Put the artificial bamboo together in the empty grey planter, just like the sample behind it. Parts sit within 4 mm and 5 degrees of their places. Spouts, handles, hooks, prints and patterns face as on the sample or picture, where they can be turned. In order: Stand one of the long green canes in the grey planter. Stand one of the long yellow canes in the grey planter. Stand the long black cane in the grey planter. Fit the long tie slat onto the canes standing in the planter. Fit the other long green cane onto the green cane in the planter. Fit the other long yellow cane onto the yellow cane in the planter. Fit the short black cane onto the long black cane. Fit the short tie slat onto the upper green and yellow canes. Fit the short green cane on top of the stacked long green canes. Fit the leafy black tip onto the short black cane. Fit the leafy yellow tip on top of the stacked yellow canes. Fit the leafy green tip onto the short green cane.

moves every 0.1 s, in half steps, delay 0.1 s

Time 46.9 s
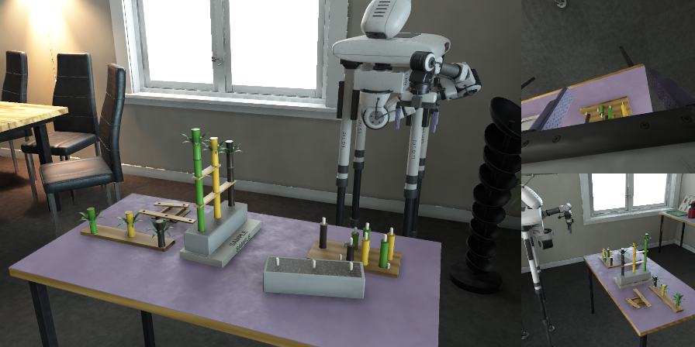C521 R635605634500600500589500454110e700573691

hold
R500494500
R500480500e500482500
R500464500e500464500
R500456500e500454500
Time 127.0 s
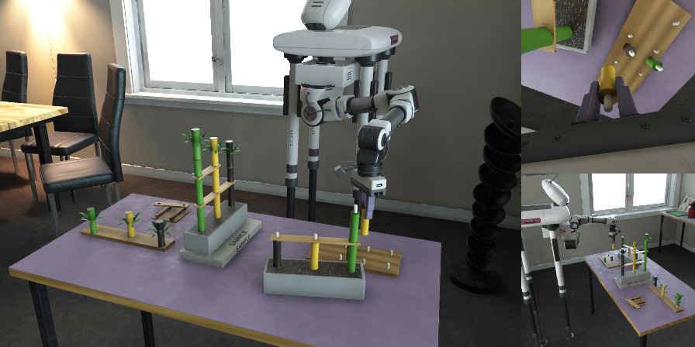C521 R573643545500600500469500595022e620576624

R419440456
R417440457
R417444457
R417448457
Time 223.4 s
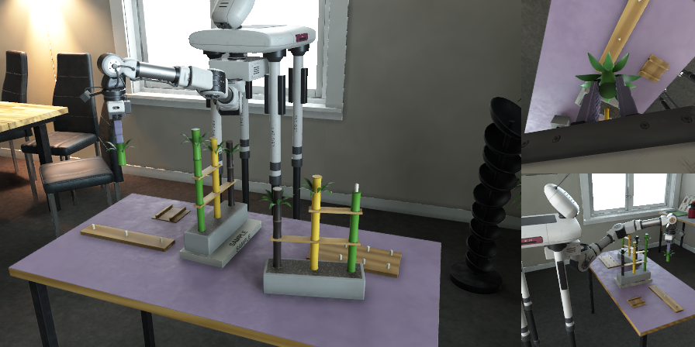C521 R391598590500600500467500595023e459563645

R522470491500492500500
R511486495
hold
hold
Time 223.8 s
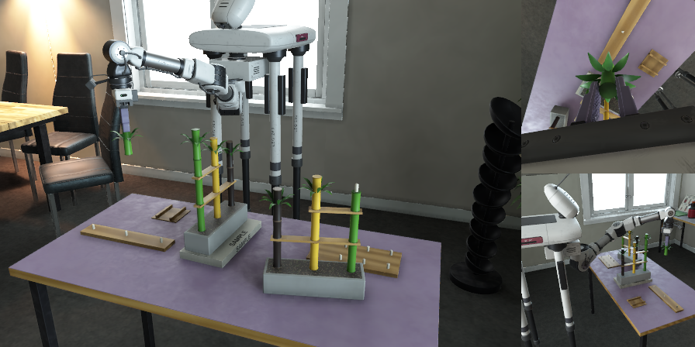C521 R397590588500600500463500593023e459559646

hold
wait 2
B501501500
B503505500
B506511500
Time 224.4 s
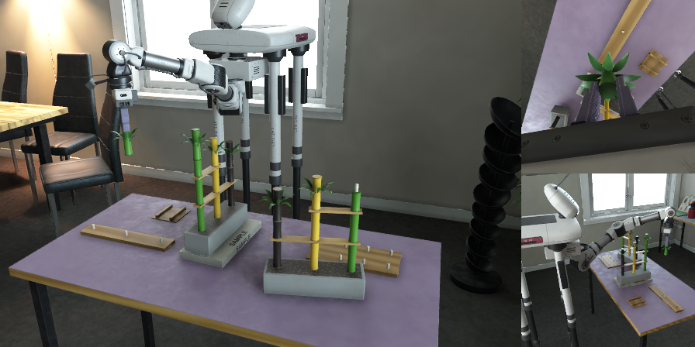C521 R397590587500600500463500593023e459560646

B509517500
B511522500
B514526500
B516530500
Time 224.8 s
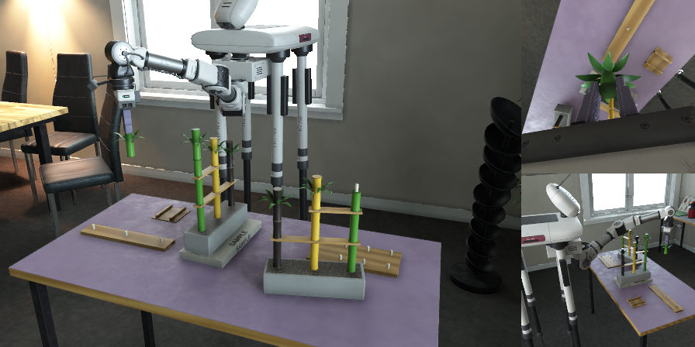C521 R401590582500600500463500593023e463560641

B519535501
B520538501
B522541501
B523543500
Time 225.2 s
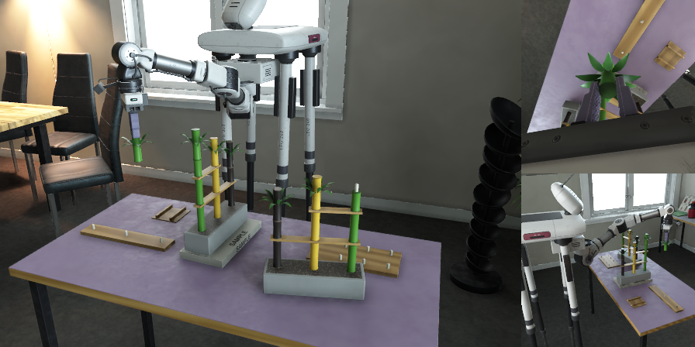C521 R410590569500600500463500593023e472560628

B524544500
B524544500
B523544501
B523544501
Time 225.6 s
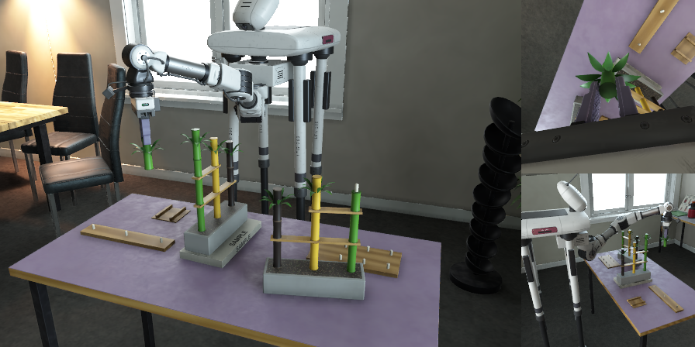C521 R422590551500600500463500593023e484560611

B522542500
B521539500
B519536500
B518533501
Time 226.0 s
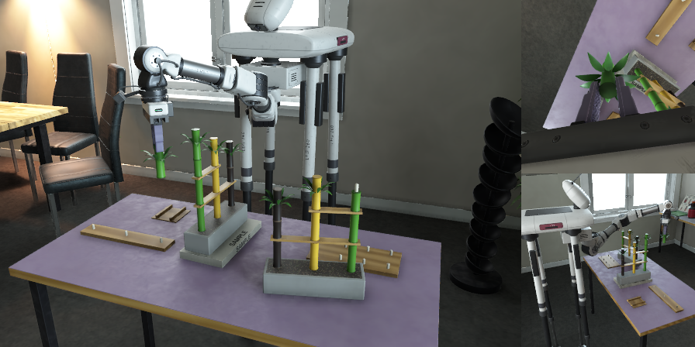C521 R434590535500600500463500593023e496560594

B515529500
B513524500
B510518500
B507513501
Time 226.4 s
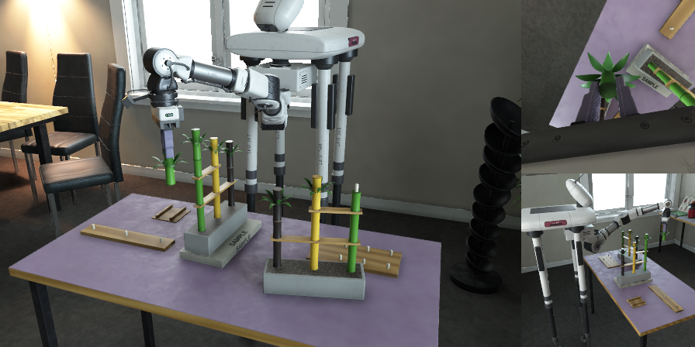C521 R442590523500600500463500593023e504560583

B504507500
hold
hold
hold
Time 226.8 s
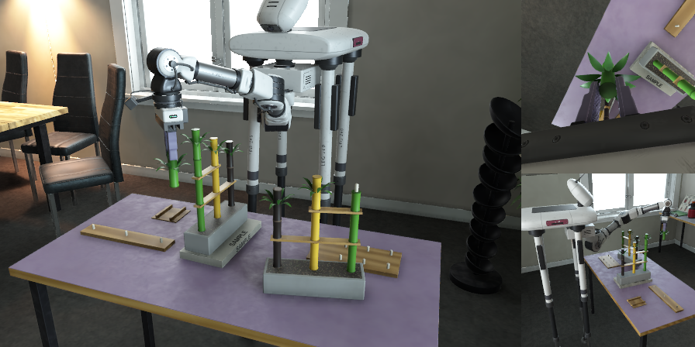C521 R444590520500600500462500593023e506560579

hold
hold
R513498503500498500500
R527496504500494500500
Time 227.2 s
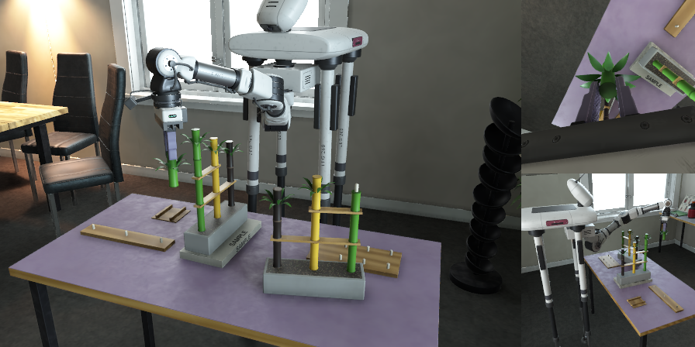C521 R444590520500600500462500593023e506560580

R557492507500492500500
R581490510500492500500
R601488514500494500500
R612486517502494499500
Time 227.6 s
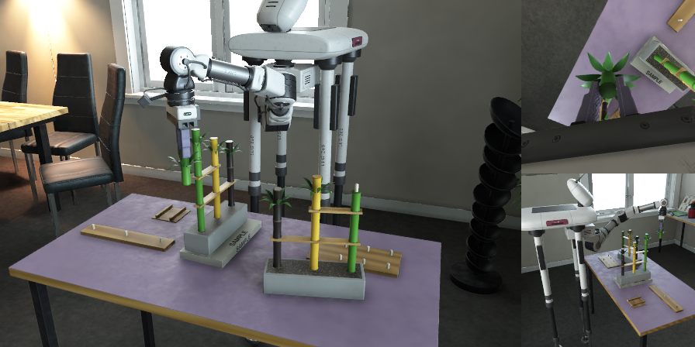C521 R454589522500600500458500591023e518558580

R616484517502492499500
R616486517503490501500
R616486517500490500500
R616486517500492500500
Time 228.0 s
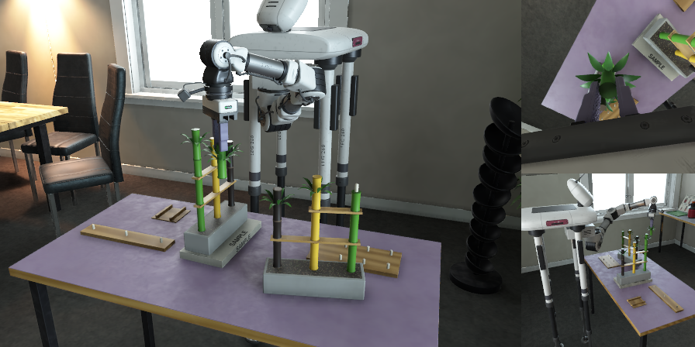C521 R478586525500600500453500588023e540555585

R615484515502492499500
R615486515502492499500
R615486515500492500500
R616486517500490500500
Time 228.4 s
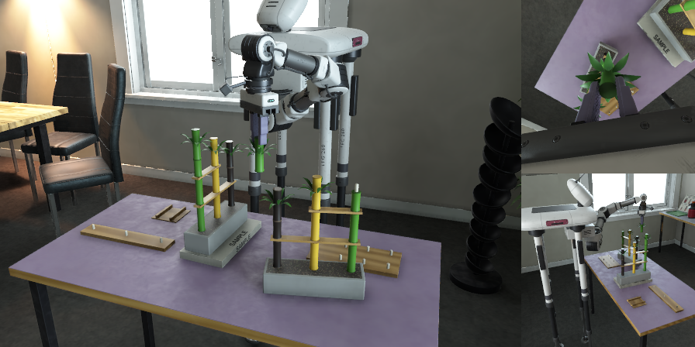C521 R502583528500600500448500585023e557554594

R616486517500490500500e560508543
R615488518502492499500e557522536
R615490515502492499500e552526532
R615490515502492499500e549524534
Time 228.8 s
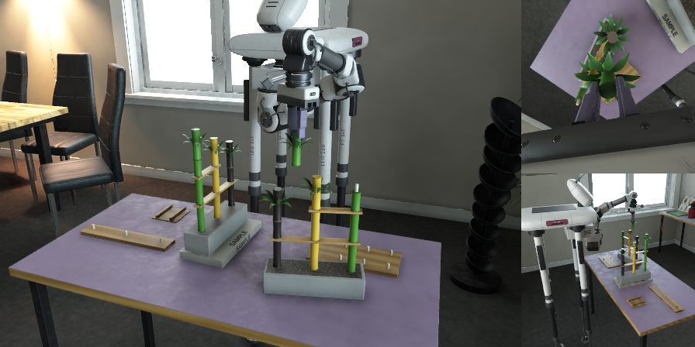C521 R526580532499600500443500582023e570556603

R616492517500492500500e544516538
R615496518499492498500e539510541
R607502515499492498500
R592508514502492499500
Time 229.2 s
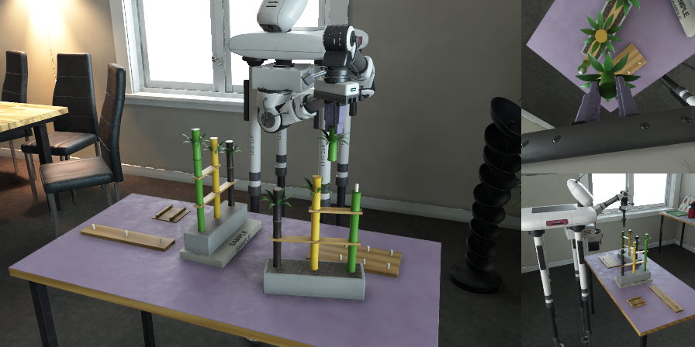C521 R550579535499600500438500578023e580560611

R563516508502492499500
R536518504500494500500
R514512502
hold
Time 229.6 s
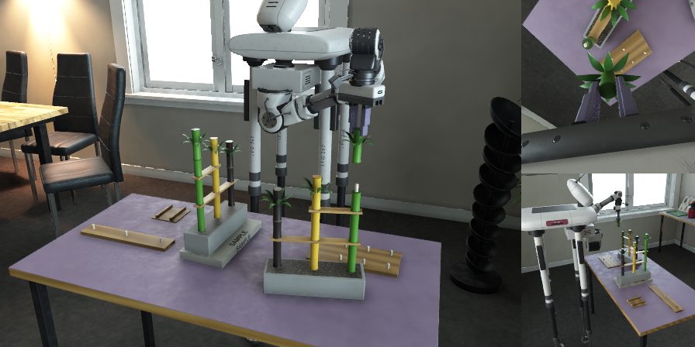C521 R565581537500600500434500575023e584562616

hold
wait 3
R497500499
hold
R498500501
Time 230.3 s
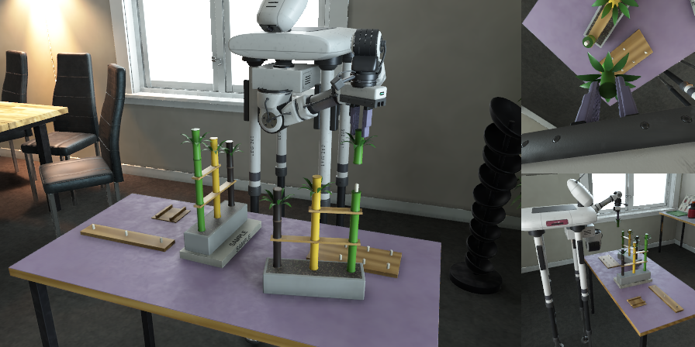C521 R565582537500600500434500575023e585562616

hold
hold
R498504487
R495508473
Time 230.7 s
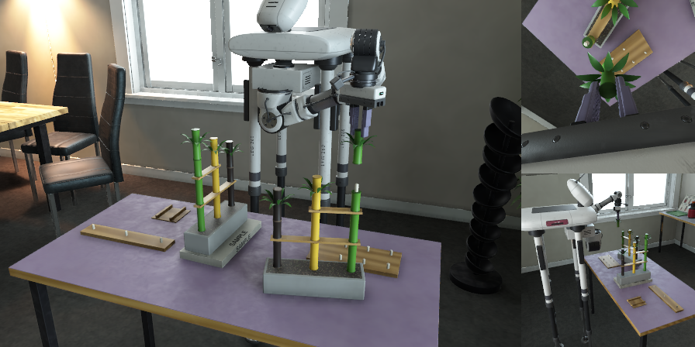C521 R565582537500600500434500575023e585562616

R492514453500498500500
R487518439499498498500
R489526443
R491532455
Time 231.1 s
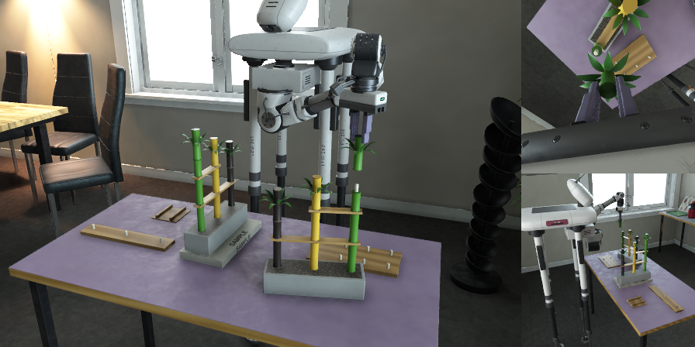C521 R563584529499600500433499574023e580563609

R497532477
R498530492
R502530499
R500530500
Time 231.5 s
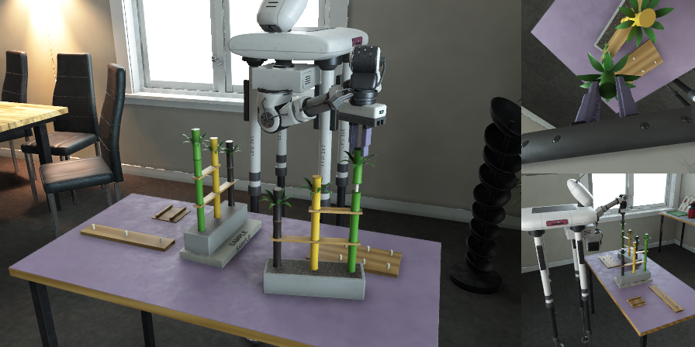C521 R562591523500600500433500574023e578566605

R500534500
R501542497503500501500e509510504
R502546495e506506504
R502542495e505502506
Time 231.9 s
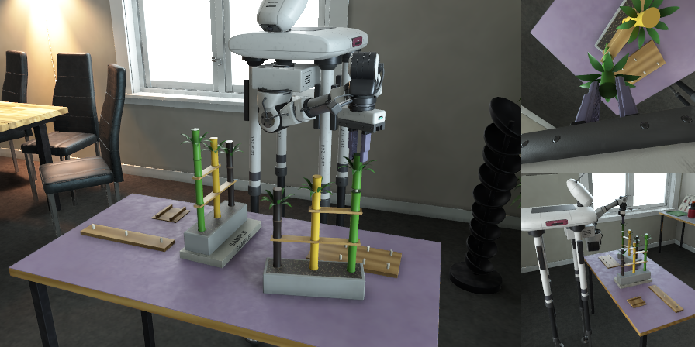C521 R562595523500600499433501574023e580567606

R501534497503500501500
hold
hold
R501524497
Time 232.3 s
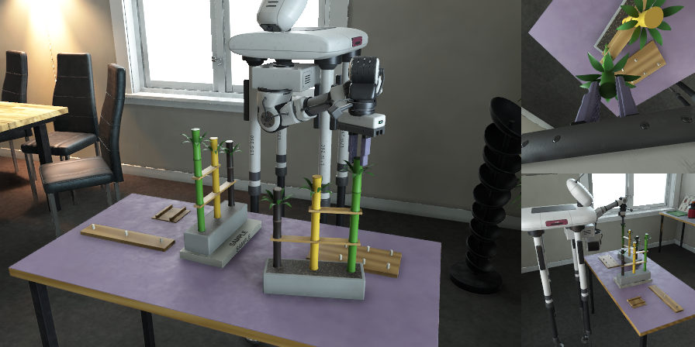C521 R562596523500600499433501574023e579566607

R502516499
R500508500
R500504500502500499512
R500502500
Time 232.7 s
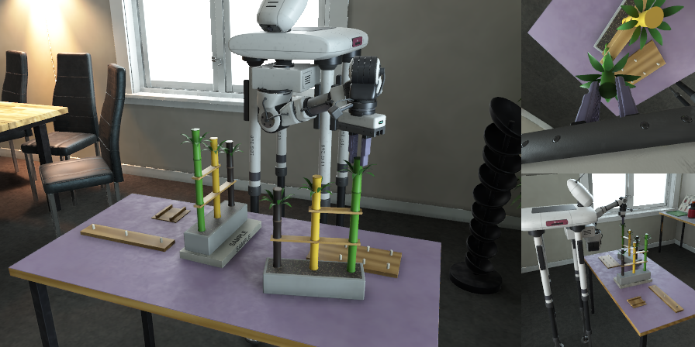C521 R562596522500600500433500574023e579566607

hold
hold
hold
hold
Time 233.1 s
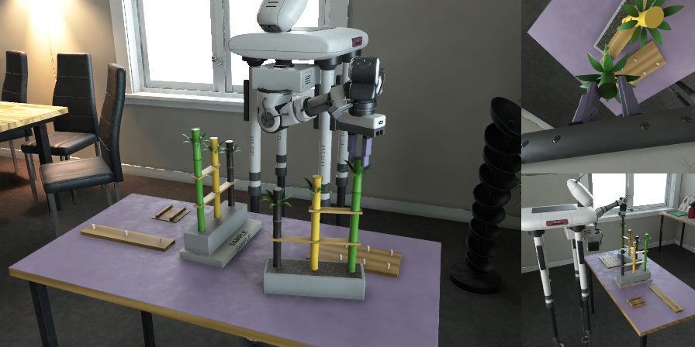C521 R562596522500600500433500574035e579566607

hold
hold
R500490500
R498478505
R492464520
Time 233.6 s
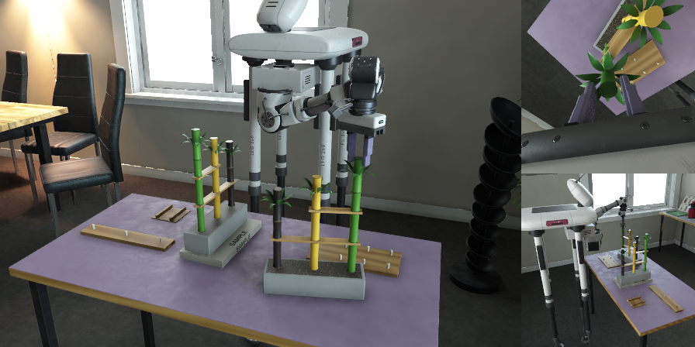C521 R562595522500600500433500574035e579565607

R488454538500500500535
R479450560
R473452579e530488550
R469456590e534500550
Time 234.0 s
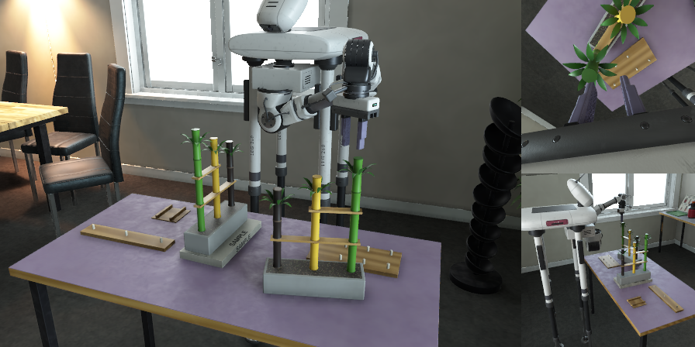C521 R559586532501600500433500574037e581561612

R469462590501500502500e532502549
R473476579
R477490565
R485506541
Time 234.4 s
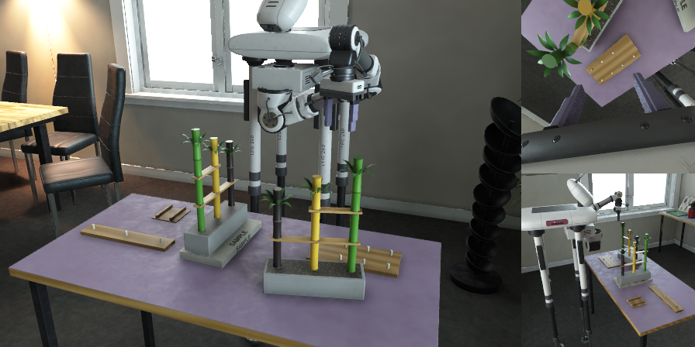C521 R553579549500600500433501574070e587560622

R492516520
R496514506
hold
hold
